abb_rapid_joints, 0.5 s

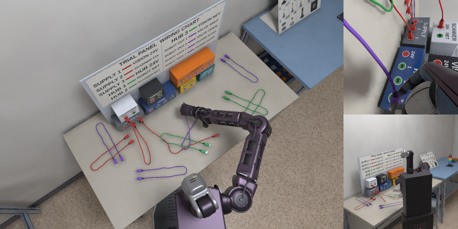R joints 98 32 -127 98 6 -12 34, 591 -26 84, 74 2 -67, -3 100 0, 3, tips 13 29 104, 13 50 105, 5 38 52, -9 35 47, -18 35 43. Torso joints 660. Base. Camera 41 89 1322, 38 -3 -92, -9 -100 -1
MoveAbsJ [98.5,32.0,-126.9,97.5,5.8,-12.4,34.2], vmax, fine, tool0;
g_MoveTo 2.8;
Set_thumb [13.0,28.8,104.5];
Set_index [13.1,50.4,105.2];
Set_middle [5.3,38.0,52.3];
Set_ring [-8.7,35.1,47.3];
Set_little [-18.3,34.7,42.8];
Set_torso [660.0];
Set_base [0.0,0.0,0.0];

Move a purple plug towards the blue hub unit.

MoveAbsJ [93.4,22.4,-123.8,88.2,1.6,4.1,29.1], vmax, fine, tool0;
g_MoveTo 0.0;
Set_thumb [13.7,41.0,100.7];
Set_index [14.7,39.3,101.4];
Set_middle [5.3,38.0,52.2];
Set_ring [-8.9,35.2,47.2];
Set_little [-17.9,34.7,42.6];
Set_base [0.1,-0.1,0.0];
